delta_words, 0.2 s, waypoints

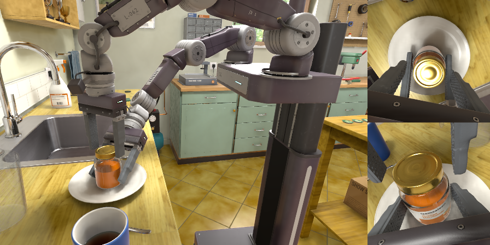R -194 335 509, -25 56 -79, -95 0 30, 77. L -192 256 512, 0 100 0, -89 0 45, 78. Camera 367, 1 34 94, 100 -2 0

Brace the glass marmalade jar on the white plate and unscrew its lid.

R left 1 up 1 cw 1 close 40 L down 4 near 1 cw 11
